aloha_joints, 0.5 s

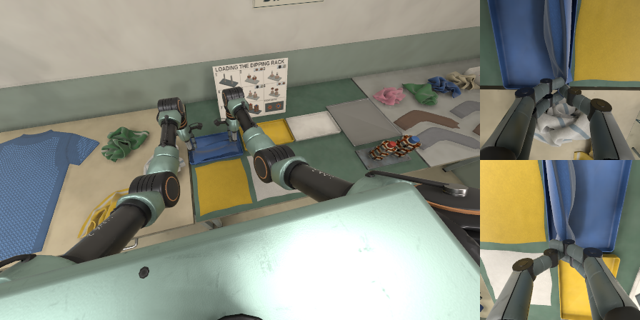R joints 42 -14 51 -6 -98 9, 593 -91 115, -10 6 -99, 100 1 -10, 0, tips 0 2 140, 12 -8 139, -12 4 146. L joints 40 -12 53 -4 -99 8, 591 108 115, -10 -7 -99, -100 0 10, 0, tips 0 7 144, 12 -2 146, -12 0 145. Torso joints 825. Base. Camera 119 -15 769, 47 -11 -88, -23 -97 0
[0.705, -0.213, 0.930, -0.078, -1.728, 0.136, 0.00, 0.000, 0.007, 0.144, 0.012, -0.002, 0.146, -0.012, 0.000, 0.145, 0.727, -0.244, 0.883, -0.102, -1.706, 0.157, 0.00, 0.000, 0.002, 0.140, 0.012, -0.008, 0.139, -0.012, 0.004, 0.146, 0.825, 0.000, 0.000, 0.000]

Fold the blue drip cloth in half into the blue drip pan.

[0.667, -0.213, 0.928, -0.100, -1.568, 0.128, 0.00, 0.000, -0.023, 0.123, 0.012, 0.023, 0.131, -0.012, 0.022, 0.131, 0.699, -0.238, 0.866, -0.114, -1.547, 0.151, 0.00, 0.000, 0.021, 0.126, 0.012, -0.016, 0.134, -0.012, -0.019, 0.132, 0.825, 0.000, 0.000, 0.000]
